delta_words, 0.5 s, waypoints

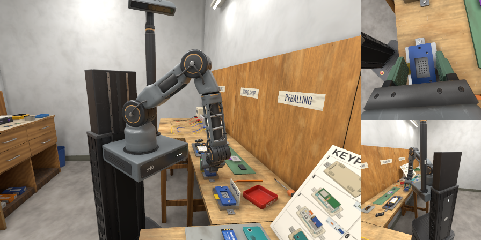R 140 394 754, -5 69 73, 100 -1 8, 58. Base. Camera 434, 0 22 98, 100 -1 0

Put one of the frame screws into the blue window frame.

R up 24 near 1 B500500500
